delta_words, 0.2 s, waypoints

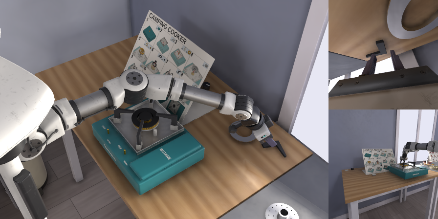R 378 1051 929, 58 81 11, -18 -1 98, 40. Base. Camera 1089, 0 70 72, 100 1 0

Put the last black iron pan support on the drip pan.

R up 1 near 1 B500500500
